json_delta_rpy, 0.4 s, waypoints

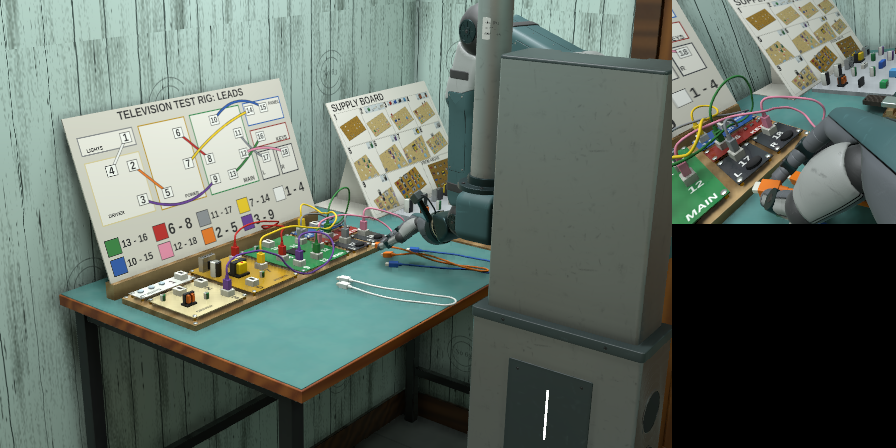R 197 546 46, -34 76 -56, 91 41 0, 2, tips 16 35 123, 16 59 125, 7 45 63. Base. Camera -1331 -525 698, 75 59 -31, 62 -79 0

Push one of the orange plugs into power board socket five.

{"arm": {"position": {"x": 4.8, "y": -14.3, "z": 146.2}, "rotation": {"roll": -17.0, "pitch": -7.9, "yaw": 9.2}, "grip": 0.00, "thumb": {"thumb_x": 1.0, "thumb_y": 13.6, "thumb_z": -4.8}, "index": {"index_x": 2.1, "index_y": -14.3, "index_z": -5.2}, "middle": {"middle_x": 0.0, "middle_y": 0.0, "middle_z": -0.1}}, "base": {"forward": 0.1, "left": 0.0, "turn_left": 0.0}}
